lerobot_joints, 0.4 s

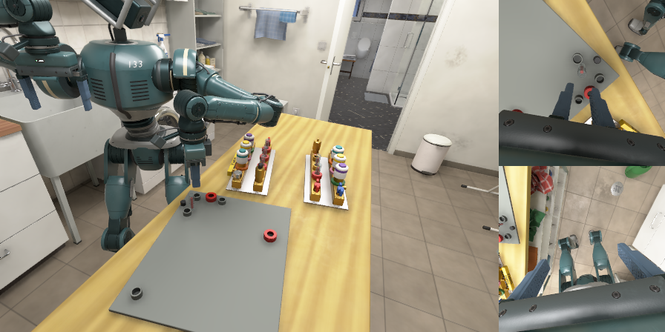R joints 122 28 -88 108 -58 97 -97, 347 -63 1152, 0 0 -100, 0 -100 0, 110. L joints 69 56 -60 113 -96 106 -26, 419 261 975, -1 0 -100, -98 -20 1, 27. Torso joints 388. Base. Camera 1007 332 1383, -84 11 -52, 9 99 6
{"right_j1.pos": 121.7, "right_j2.pos": 27.5, "right_j3.pos": -87.8, "right_j4.pos": 107.5, "right_j5.pos": -58.0, "right_j6.pos": 97.0, "right_j7.pos": -97.4, "right_grip.pos": 100, "left_j1.pos": 68.6, "left_j2.pos": 56.4, "left_j3.pos": -59.7, "left_j4.pos": 112.7, "left_j5.pos": -96.1, "left_j6.pos": 105.8, "left_j7.pos": -26.0, "left_grip.pos": 25, "t1.pos": 387.8, "forward.pos": 0.0, "left.pos": 0.0, "turn_left.pos": 0.0}

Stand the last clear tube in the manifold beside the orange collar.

{"right_j1.pos": 121.7, "right_j2.pos": 27.6, "right_j3.pos": -87.8, "right_j4.pos": 107.5, "right_j5.pos": -58.0, "right_j6.pos": 97.0, "right_j7.pos": -97.4, "right_grip.pos": 100, "left_j1.pos": 67.0, "left_j2.pos": 54.3, "left_j3.pos": -61.2, "left_j4.pos": 112.1, "left_j5.pos": -99.0, "left_j6.pos": 103.6, "left_j7.pos": -25.0, "left_grip.pos": 25, "t1.pos": 387.8, "forward.pos": 0.2, "left.pos": -0.1, "turn_left.pos": 0.0}
